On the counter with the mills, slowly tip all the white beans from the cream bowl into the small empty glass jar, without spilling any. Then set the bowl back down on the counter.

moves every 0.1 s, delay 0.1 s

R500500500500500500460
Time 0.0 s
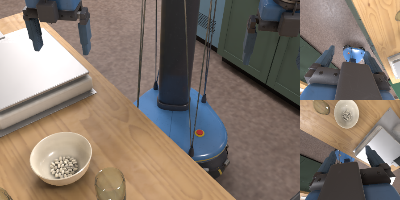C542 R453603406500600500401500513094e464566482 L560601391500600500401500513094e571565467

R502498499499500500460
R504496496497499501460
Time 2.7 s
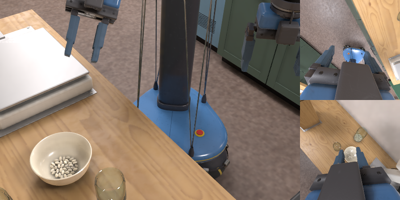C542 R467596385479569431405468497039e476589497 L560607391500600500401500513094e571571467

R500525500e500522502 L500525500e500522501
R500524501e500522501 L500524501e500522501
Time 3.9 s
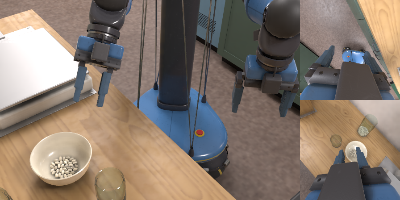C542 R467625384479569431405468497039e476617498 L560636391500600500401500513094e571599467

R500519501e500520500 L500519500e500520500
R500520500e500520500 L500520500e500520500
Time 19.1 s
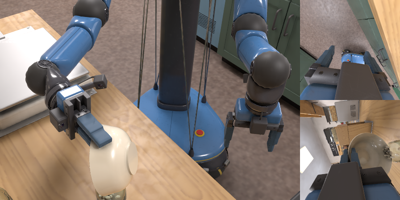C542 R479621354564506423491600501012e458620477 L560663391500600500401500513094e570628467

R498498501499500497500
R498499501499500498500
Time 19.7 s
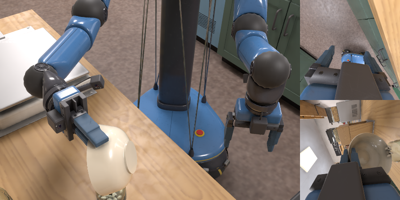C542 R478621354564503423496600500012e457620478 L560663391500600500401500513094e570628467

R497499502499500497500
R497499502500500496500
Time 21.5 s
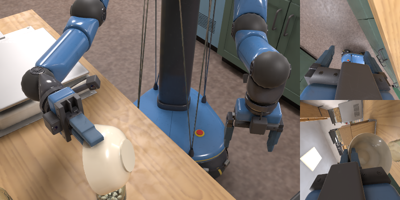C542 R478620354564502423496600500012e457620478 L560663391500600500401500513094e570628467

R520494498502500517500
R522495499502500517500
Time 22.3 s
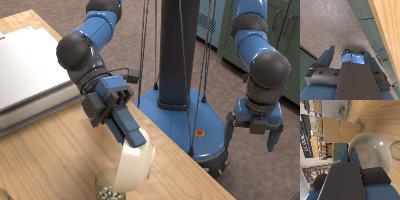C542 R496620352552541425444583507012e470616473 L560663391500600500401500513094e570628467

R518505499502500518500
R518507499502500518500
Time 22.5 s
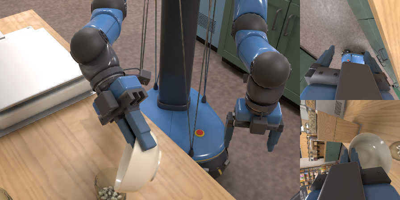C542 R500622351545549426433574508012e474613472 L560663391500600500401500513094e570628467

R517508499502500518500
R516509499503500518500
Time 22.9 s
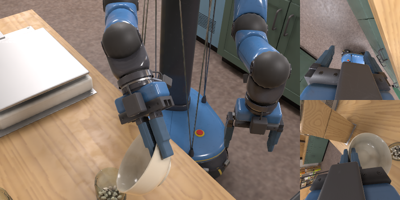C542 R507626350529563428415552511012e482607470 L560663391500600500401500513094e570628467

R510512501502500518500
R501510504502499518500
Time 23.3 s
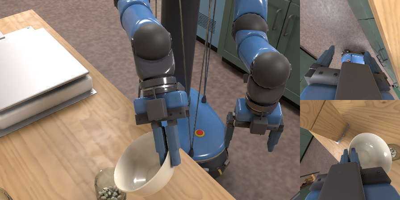C542 R508631352512571430404526510012e488605470 L560663391500600500401500513094e570628467

R462506521501496517500
R454507523501496518500
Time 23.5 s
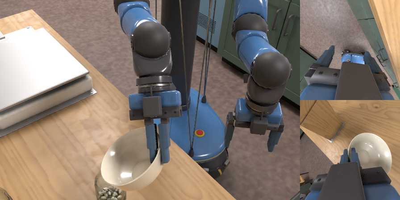C542 R500633356504572431401513508012e486613473 L560663391500600500401500513094e571628467

R452507523501495518500
R452507524501495518500
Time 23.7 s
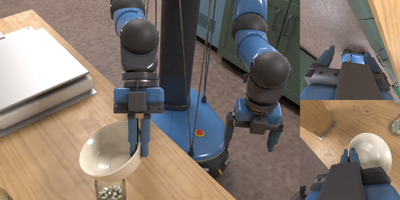C542 R489635361497573432400500504012e483620476 L560663391500600500401500513094e570628467

R452507524501496518500
R454510522500496516500
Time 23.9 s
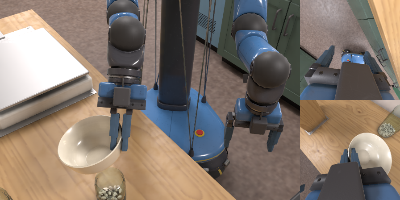C542 R479637367489573432401486501012e479626480 L560663391500600500401500513094e570628467

R457512520500496515500
R466518516500497512500
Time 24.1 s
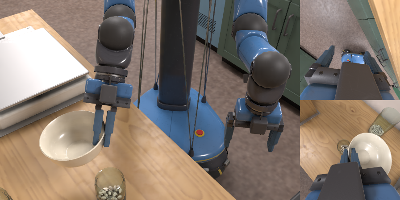C542 R469639371483571432403475497012e476632484 L560663391500600500401500513094e571628467

R478525511500498508500
R489531506500499505500
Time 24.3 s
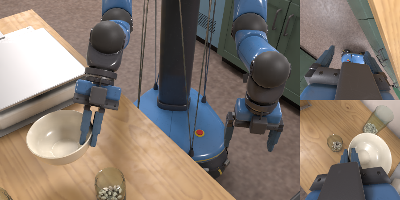C542 R464645374480570431405469496012e474636487 L560663391500600500401500513094e570628467

R497533502
R500531501
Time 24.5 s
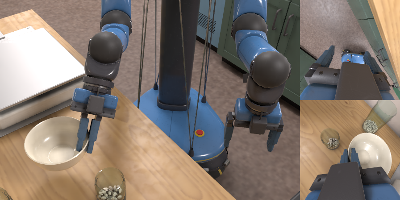C542 R463653374479570432406468495012e474638490 L560663391500600500401500513094e570628467

R500525501
R500516501
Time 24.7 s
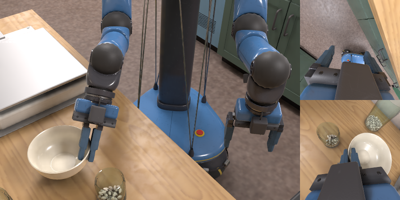C542 R463659374480570432405468495012e474640491 L560663391500600500401500513094e571628467

R500509501
R500504501
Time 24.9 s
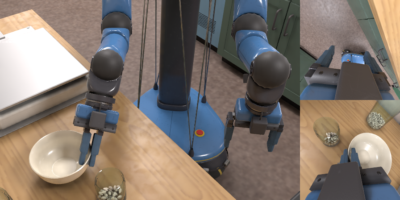C542 R463661374480570431405468495012e474641492 L560663391500600500401500513094e570628467

R501502501
hold
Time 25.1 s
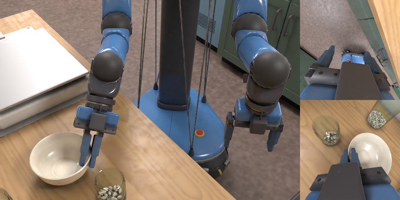C542 R463662374479570431405468495012e474641492 L560663391500600500401500513094e570628467

R500500501500500501500
hold
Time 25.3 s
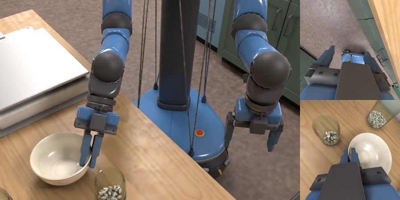C542 R463662374479570431406467495012e474641492 L560663391500600500401500513094e570628467

R500499501
R500499500500500500516
hold
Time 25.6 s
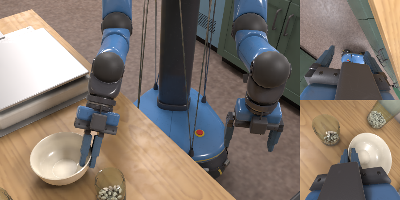C542 R463662374479570431406467495012e474641492 L560663391500600500401500513094e571628467

hold
R500500501
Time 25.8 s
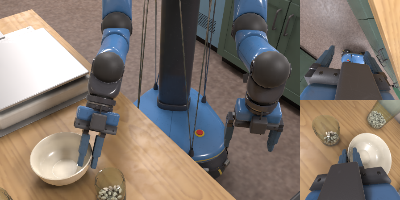C542 R463662374479570431406467495028e474641492 L560663391500600500401500513094e570628467

R500500502500500500511
R501496504
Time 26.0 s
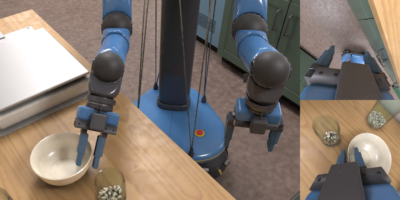C542 R463662374479570431406467495039e474641492 L560663391500600500401500513094e570628467

R503491508
R505483515
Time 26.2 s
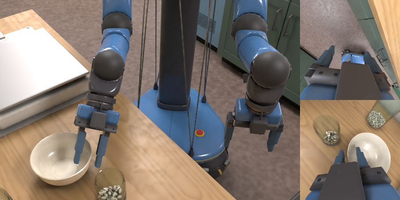C542 R464660376479570431406467495039e475642493 L560663391500600500401500513094e570628467

R506475520500500500540
R506467519500500500540
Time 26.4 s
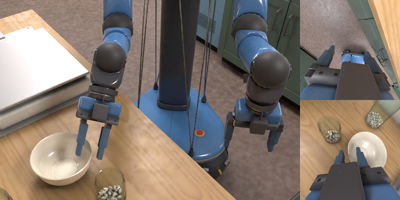C542 R465655380479570431406467495052e475643495 L560663391500600500401500513094e570628467

R505461516500500500540
R503457512500500500527
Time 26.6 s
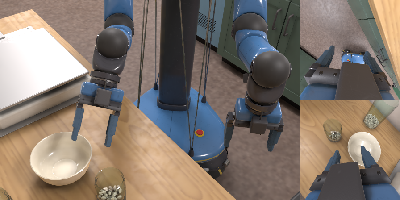C542 R466647384479569431406467495081e476643495 L560663391500600500401500513094e570628467

R502457509
R502467506
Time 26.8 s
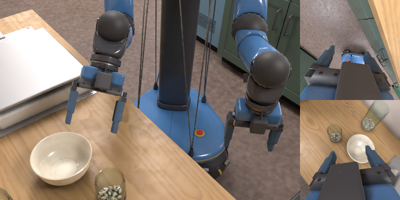C542 R467637386479569431406467495094e476641493 L560663391500600500401500513094e570628467

R501479504
R501490502
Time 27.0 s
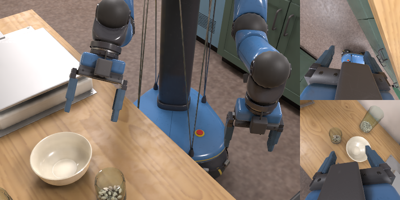C542 R467633387479569431406467495094e476640491 L560663391500600500401500513094e570628467

hold
R500499500
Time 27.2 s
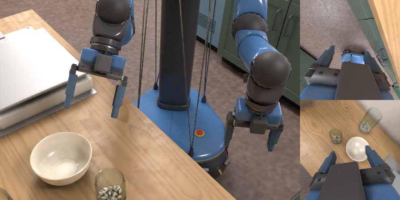C542 R467632387479570431406467495094e477640491 L560663391500600500401500513094e570628467

hold
hold
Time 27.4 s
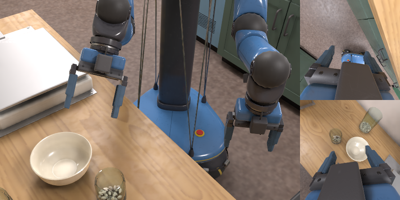C542 R467632387479570431406467495094e476639491 L560663391500600500401500513094e570628467

hold
hold
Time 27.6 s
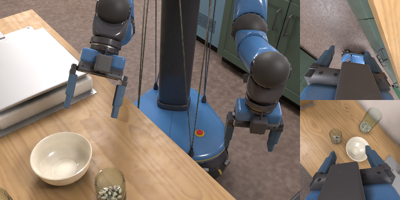C542 R467632387479570431406467495094e476639491 L560663391500600500401500513094e570628467

hold
hold
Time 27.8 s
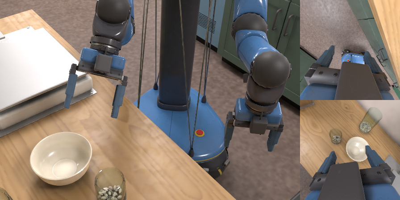C542 R467632387479570431406467495094e476639491 L560663391500600500401500513094e570628467

hold
hold
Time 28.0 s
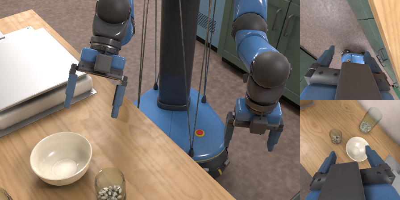C542 R467632387479570431406467495094e476639491 L560663391500600500401500513094e570628467

done
